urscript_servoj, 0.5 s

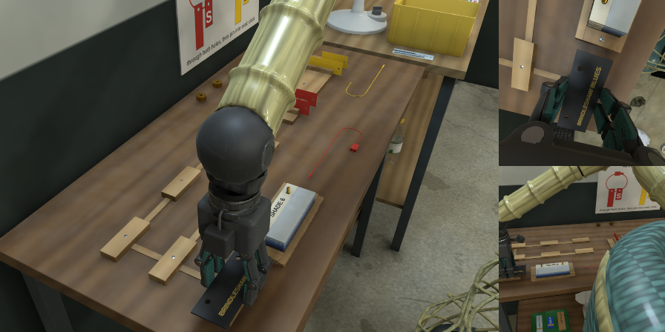R joints 117 -16 63 89 -60 -60 1, 542 377 50, 0 -1 -100, -100 0 0, 55. Torso joints 557. Camera 340 752 580, 35 -71 -61, -89 -46 3
servoj([2.0333, -0.2800, 1.1076, 1.5619, -1.0488, -1.0451, 0.0158])
rq_move(129)
set_torso([0.557])

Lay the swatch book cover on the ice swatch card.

servoj([2.1014, -0.0974, 1.1002, 1.7842, -1.0797, -1.0148, 0.0334])
rq_move(156)
set_torso([0.555])
